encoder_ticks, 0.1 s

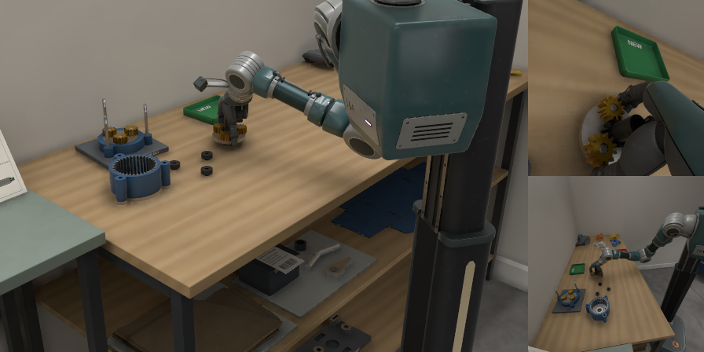R joints -26 23 58 108 10 -82 45, 177 -629 26, 0 1 -100, 3 -100 -1, 81, tips 15 -1 124, 24 95 125, 6 96 125, -10 40 66, -22 39 59. Torso joints 741. Base. Camera 514 959 731, -23 -86 -45, -97 26 1
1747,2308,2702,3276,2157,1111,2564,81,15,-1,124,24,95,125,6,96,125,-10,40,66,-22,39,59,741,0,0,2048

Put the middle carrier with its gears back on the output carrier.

1747,2309,2703,3276,2157,1111,2564,62,16,35,122,23,78,126,6,79,124,-10,40,63,-21,40,57,741,0,0,2048
